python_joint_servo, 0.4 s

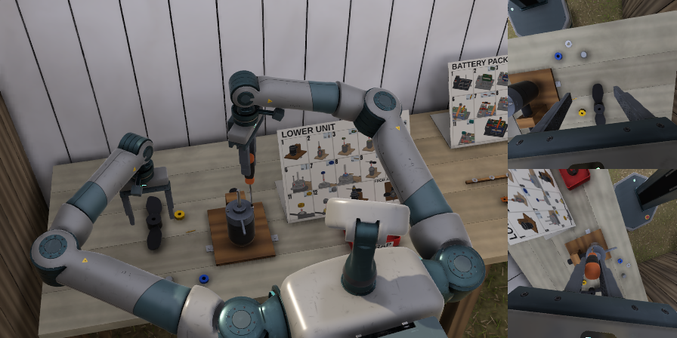R joints 108 2 -80 80 -74 104 -153, 565 93 1166, 0 0 -100, -80 60 0, 29. L joints 103 57 -94 102 -82 95 -141, 590 374 1028, 0 0 -100, 10 100 0, 98. Torso joints 685. Camera -557 356 2287, 69 -17 -70, -27 -96 -3
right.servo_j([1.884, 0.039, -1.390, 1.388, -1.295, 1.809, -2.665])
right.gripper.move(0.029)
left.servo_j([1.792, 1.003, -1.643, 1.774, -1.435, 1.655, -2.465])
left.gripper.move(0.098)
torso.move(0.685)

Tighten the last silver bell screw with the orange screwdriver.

right.servo_j([1.966, 0.056, -1.517, 1.396, -1.201, 1.705, -1.984])
right.gripper.move(0.000)
left.servo_j([1.794, 1.002, -1.642, 1.771, -1.433, 1.658, -2.467])
torso.move(0.683)
